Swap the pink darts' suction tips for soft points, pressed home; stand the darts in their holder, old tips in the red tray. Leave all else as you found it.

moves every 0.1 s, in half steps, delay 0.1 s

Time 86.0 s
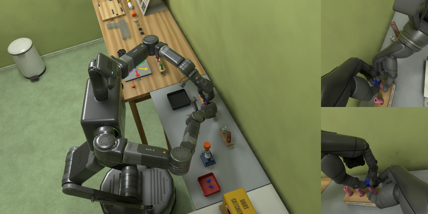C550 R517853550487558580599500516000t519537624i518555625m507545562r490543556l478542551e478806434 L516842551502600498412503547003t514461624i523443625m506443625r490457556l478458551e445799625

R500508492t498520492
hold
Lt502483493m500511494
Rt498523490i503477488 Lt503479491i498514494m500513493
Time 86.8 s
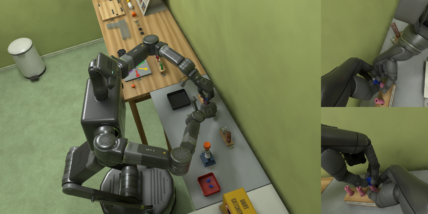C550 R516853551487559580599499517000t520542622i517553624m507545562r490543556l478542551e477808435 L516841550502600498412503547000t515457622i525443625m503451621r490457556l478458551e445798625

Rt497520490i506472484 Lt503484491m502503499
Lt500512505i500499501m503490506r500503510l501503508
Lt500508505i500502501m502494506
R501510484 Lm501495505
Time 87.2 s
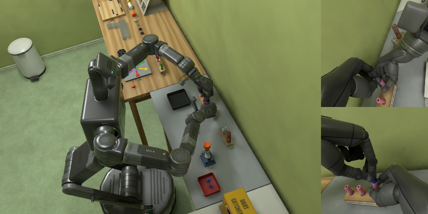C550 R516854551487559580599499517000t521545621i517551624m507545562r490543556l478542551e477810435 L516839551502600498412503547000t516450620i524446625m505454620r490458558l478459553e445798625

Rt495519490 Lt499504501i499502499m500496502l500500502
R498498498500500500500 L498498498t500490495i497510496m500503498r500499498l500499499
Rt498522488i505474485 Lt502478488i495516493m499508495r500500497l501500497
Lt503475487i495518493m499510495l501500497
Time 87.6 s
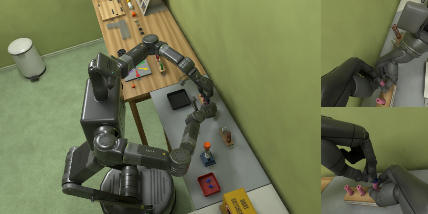C550 R516854552487559580599499517000t520546621i517550623m507545562r490543556l478542551e477810435 L516839550502600498412503547000t517452621i525446625m506454622r490460566l479461559e445798625

Lt502477486i496516492m498509495r500500497l501499497
Ri505474485 Li497517492m497508495r500500497l501499497
Lt501480487i496515493m498506497
Lt500490494i495505498m498500501r500500497l500500498
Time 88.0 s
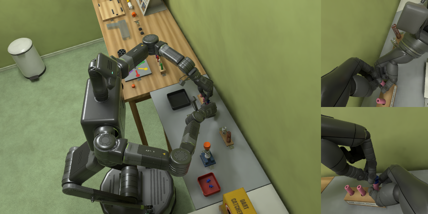C550 R516854552487559580599499517000t522546621i517551623m507545562r490543556l478542551e477810435 L516839551502600498412503547000t518448620i527451624m506458620r490460562l479460555e445798625

L494496498t499498498i496501500m498496503l500500498
Rt497521489 L492494500t498506501i498498501m498492505r500499497l500500498
L490490502t499509502i499498501m499491505r500499497l500499498
L492486500r500499499l500499499
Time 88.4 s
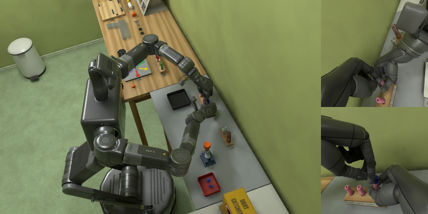C550 R516854552487559580599499517000t523546621i517551624m507545562r490543556l478542551e477810435 L515839551502600498412503547000t516448619i525448625m505458620r490460559l479460553e445797625

L496482498i500500501m500493504r500499501l500499501
L498482498r500499502l500500502
L498484498m499497502r500500501
L498488498t498506502i500499500m499496502r500500502l500500502
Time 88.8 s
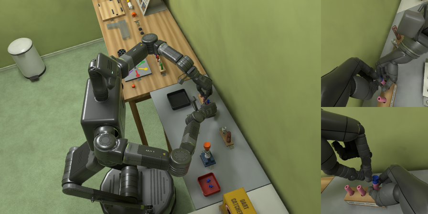C550 R516854552487559580599499517000t523547620i517551624m507545562r490543556l478542551e477810435 L515836551502600498412503547000t516453620i526446627m504452624r490459558l478459553e444797626

Lt498513503i501491502m500490502r500502503l500500502
Lt498517502i502487501m501485501r500501506l501502504
Lt499515501i500486500m501486500
Lt500509501m501491500l500501504
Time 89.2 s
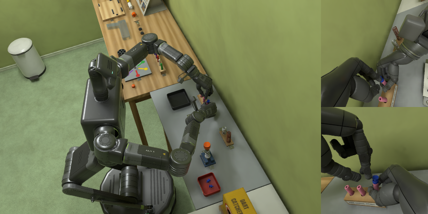C550 R516854552487559580599499517000t523547620i517551624m507545562r490543556l478542551e477810435 L515835551502600498412503547008t514464623i526441628m504443626r490460562l478460555e444796626

Li498496498r500500502l500500502
Lt501501501i499499499m501499500
Li499500499
Lt501499500i499501499l500500501
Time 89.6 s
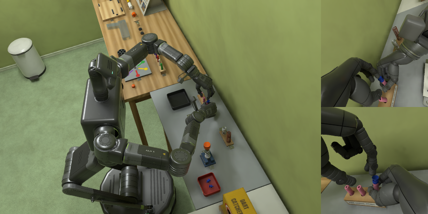C550 R516854552487559580599499517000t523547620i517551624m507545562r490543556l478542551e477810435 L515835551502600498412503547024t514473624i524434626m505434626r490460566l479461559e444796626

Lt501499500i499501499m501500499
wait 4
L498498498
hold
hold
L492494504
L486490509
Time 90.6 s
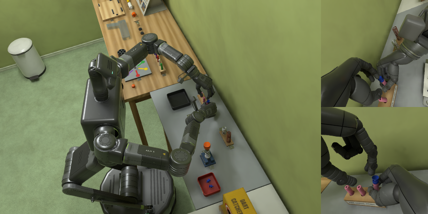C550 R516854552487559580599499517000t523547620i517551624m507545562r490543556l478542551e477810435 L515835551502600498412503547023t515472624i524435625m506434625r490460566l478461560e444796626

R498498496496500498500 L481486513
R498498496492500496500 L481486513
R498498498488500493500 L483488511
R496498500486500493500 L486490507
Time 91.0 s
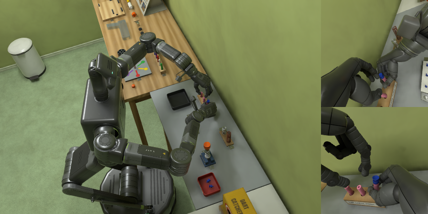C550 R516854552488561579599498517000t523547620i517551624m507545562r490543556l478542551e477809435 L512833554502600498412503547023t515472624i524435625m506434625r490460566l478461560e441795628

R496498500484500493500 L490492504
R496498500484500493500
R496498500484500493500t495517492i505476487
R496498502486500493500t494513494i504480490
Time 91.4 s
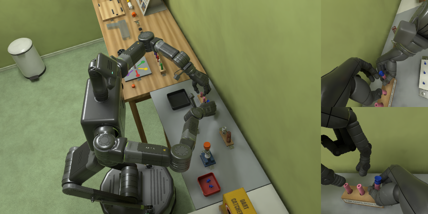C550 R516854552491568572598495517000t524548620i517551624m507545562r490543556l478542551e479804438 L510832555502600498412503547023t515472624i524435625m506434625r490460566l478461560e440795629

R494498502488500493500t493506498i503487494r500500499
R496498502490500494500t492504499i502489496
R496498500
Rt493507498i500486494r499500500
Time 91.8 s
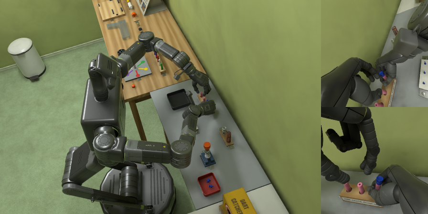C550 R516854552494575566598492518000t525546621i520553625m507545562r490543555l478542551e479801441 L510832555502600498412503547023t515472624i524435625m506434625r490460566l478461560e440795629

Rt493501499i501492496m500499503r500499502l500499501
Rt492491501i499503499m500499504r500499503l501499503
Rt491484502i497511500m500498509r500497507l501497506
Rt492484503i498511501m500499506r500498508l501498507
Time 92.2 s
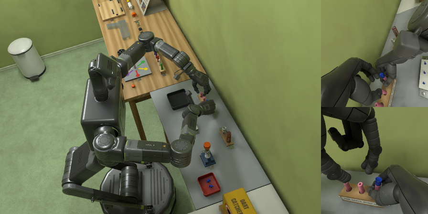C550 R516854552495575566598492518000t523545621i517553625m507544565r490542557l478541552e480801441 L510832555502600498412503547023t515472624i524435625m506434625r490460566l478461560e440795629

hold
R498500498t498492502m500500502r500500504l500500503
Rt498493501m499500502
Rt497493501
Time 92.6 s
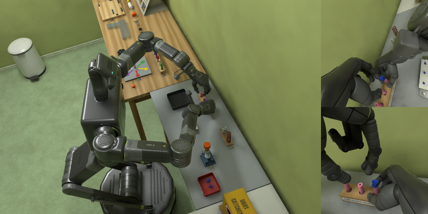C550 R516854552495575566598492518006t517533624i515564625m507543571r490540565l479539559e480800441 L510832555502600498412503547023t515472624i524435625m506434625r490460566l478461560e440795629

Rt497493501m500500502
Rt496493501
Rt496493501
Rt495493501
hold
R496500496t495489501i500503500 Lt500502501i500498500m500498500
R499498488t495489501
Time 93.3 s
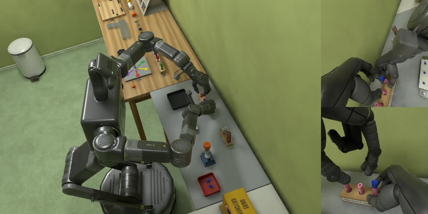C550 R516854552495575566598492518009t516530624i515564626m507543574r490540566l478539559e480800441 L510832555502600498412503547023t515472624i524435625m506434625r490460566l478461560e439795629

R501492478504500502500t495489501
R504482468514500507500t499498500
R506474460519500511500t502505500 L502504494
R506474456521500513500 L511516489502500500500
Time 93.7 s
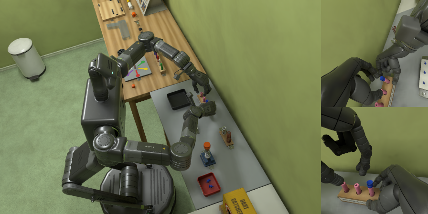C550 R517852548492572569598494517020t512520625i515567626m507543574r490540566l478539559e479800437 L510832555502600498412503547027t515474625i524433625m506432625r490460566l478461560e440795629

R504474458521500513500t502505500 L519526485502500502500
R504478462519500511500 L523530483502500502500
R503482472516500509500 L521530485502500502500
L517528487
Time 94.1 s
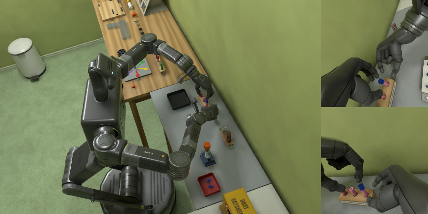C550 R518847541487561578599499517015t514526625i515567626m507543574r490540566l478539559e477802427 L514838552501600499412501547027t515474625i524433625m506432625r490460566l478461560e443797627

R498494496 L512526491502500502500
L506524492
L502520496
L498518498
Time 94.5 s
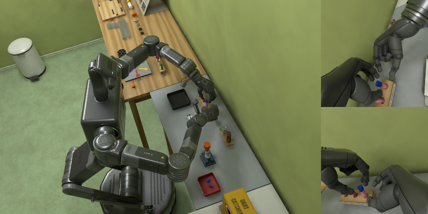C550 R518847540486559580599500517014t514526625i515567626m507543574r490540566l478539559e476802425 L516843551500600500412500547027t515474625i524433625m506432625r490460566l478461560e446799624

L498512498
L498506498
hold
hold
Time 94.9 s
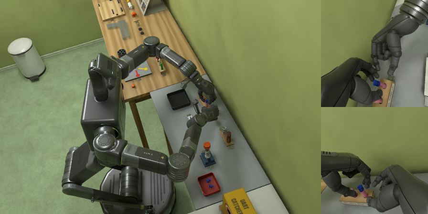C550 R518847540486559580599500517014t514526625i515567626m507543574r490540566l478539559e476802425 L516846551500600500412500547027t515474625i524433625m506432625r490460566l478461560e446800624

Lt500493500i500505500m500505500
hold
Lt500493500i500505500
Lt500494500i500506500m500505500
Lt500495500i500505500m500505500
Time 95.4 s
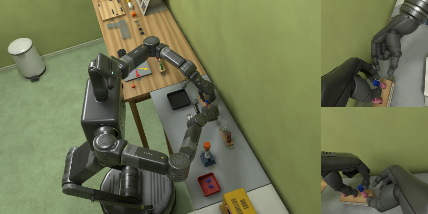C550 R518847540486559580599500517014t514526625i515567626m507543574r490540566l478539559e476802425 L516846551500600500412500547016t515468625i524437626m506437625r490460566l478461560e446800624

Lt500494500i500506500m500505500
Li500506500m500505500
Lt500497499i500502500m500501500
Lt500493497i499503498m500502498r500500499l501500499
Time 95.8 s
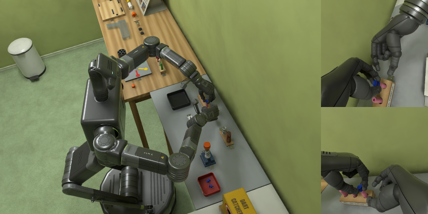C550 R518847540486559580599500517014t514526625i515567626m507543574r490540566l478539559e476802425 L516845551500600500412500547008t515464626i524443626m506441626r490460566l478461560e446800624

Lt501488495i499504497m500504497r500500497l501500497
Lt501486495i498505497m499505497
Lt502488496r500500497
L498496498m500506498r500500497l501500497
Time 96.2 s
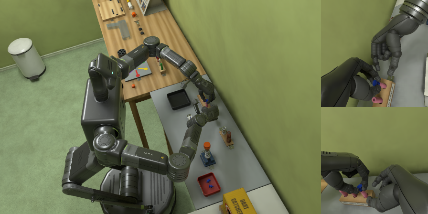C550 R518847540486559580599500517014t514526625i515567626m507543574r490540566l478539559e476802425 L516846551500600500412500547006t515463624i524443625m506441625r490460564l479461558e446800624

L498494498i499506498
L498490498r500500497
L498486498t501489497r500500497l500500498
L498486498
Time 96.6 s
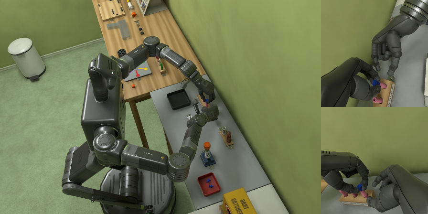C550 R518847540486559580599500517014t514526625i515567626m507543574r490540566l478539559e476802425 L516845551500600500412500547006t516463624i524443625m507441625r491460561l480461555e446800624

hold
Lr499499498l500499498
hold
hold
R497506512
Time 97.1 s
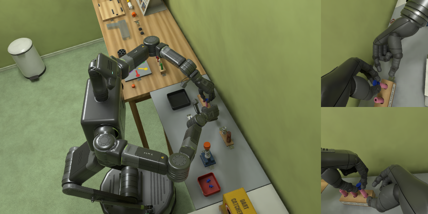C550 R518847540486559580599500517014t514526625i515567626m507543574r490540566l478539559e476802425 L516843551500600500412500547006t515463625i524443625m507441625r490460557l479460552e446800624

R495514526500502498500 Lr500498499l500499499
R492520536e504526534
R492518536
R495514528
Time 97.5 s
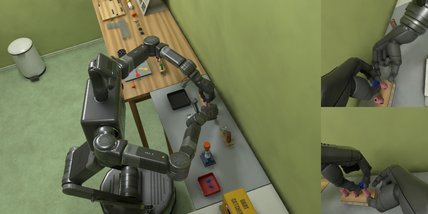C550 R517849544487559580599500516014t514526625i515567626m507543574r490540566l478539559e476805428 L516843551500600500412500547006t515463625i524443625m507441625r490458556l478459551e446800624

R493514522
R495508512
hold
hold
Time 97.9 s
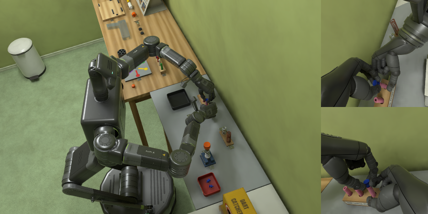C550 R517852549487559580599500516014t514526625i515567626m507543574r490540566l478539559e477808433 L516844551500600500412500547006t515463625i524443625m507441625r490458556l478459551e446800624

Rt501504500i500497500
Rt501506500i500495500
Rt501506500i500495500
Rt500506500i500494500
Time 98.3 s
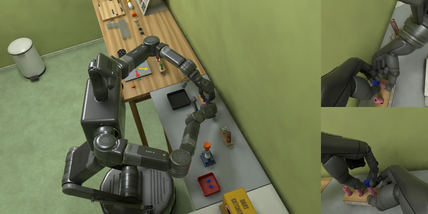C550 R517852549487559580599500516009t515530625i516564626m507543574r490540566l478539559e477808433 L516844551500600500412500547006t515463625i524443625m507441625r490458556l478459551e446800624

Rt500506500i501494500
Rt500506500i501494500
Rt500506500i500499500
Rt500509497i501491497
